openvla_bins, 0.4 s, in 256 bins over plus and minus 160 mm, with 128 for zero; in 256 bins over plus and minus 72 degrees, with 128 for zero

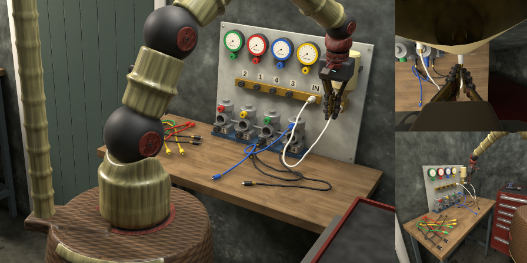R 405 -57 1535, 6 85 53, 85 23 -47, 4. Base. Camera 746, 3 -92 -39

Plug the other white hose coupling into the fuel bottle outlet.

128 126 128 128 128 128 0 128 128 128
